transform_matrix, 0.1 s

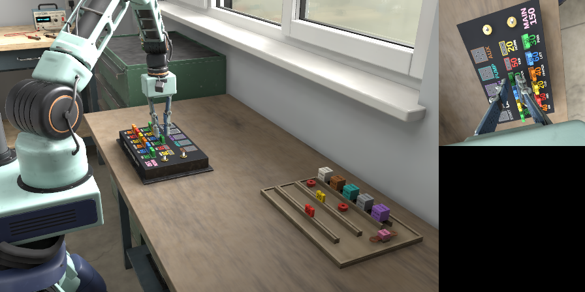R 388 406 89, 0 -1 -100, -100 1 0, 21. Base. Camera -14 -897 645, 38 83 -41, 91 -42 0
matrix: -0.006 -1.000 0.001 0.388 -1.000 0.006 -0.014 0.406 0.014 -0.002 -1.000 0.089; gripper: 0.021
base: 0.000 0.000 0.000

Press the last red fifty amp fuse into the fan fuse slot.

matrix: -0.006 -1.000 0.000 0.397 -1.000 0.006 -0.015 0.384 0.015 0.000 -1.000 0.102
